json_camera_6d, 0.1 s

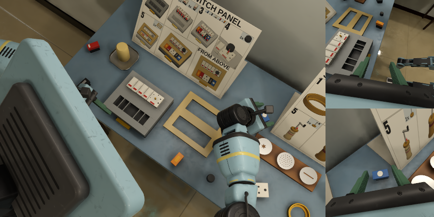R 357 21 1092, 71 -4 71, 36 88 -32, 65. L -197 37 1005, 59 57 57, -50 81 -29, 57. Base. Camera 1082, -1 -34 -94
{"right": {"position": [0.357, 0.021, 1.092], "rotation": [0.607, -0.483, -0.631, 0.365, 0.875, -0.318], "gripper": 0.065}, "left": {"position": [-0.197, 0.037, 1.005], "rotation": [0.627, 0.115, -0.770, -0.504, 0.814, -0.289], "gripper": 0.057}, "base": [0.000, 0.000, 0.000]}

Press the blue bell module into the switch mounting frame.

{"right": {"position": [0.357, 0.023, 1.097], "rotation": [0.607, -0.482, -0.632, 0.365, 0.875, -0.317], "gripper": 0.065}, "left": {"position": [-0.197, 0.037, 1.005], "rotation": [0.627, 0.116, -0.770, -0.504, 0.814, -0.288], "gripper": 0.057}, "base": [0.000, 0.000, 0.000]}
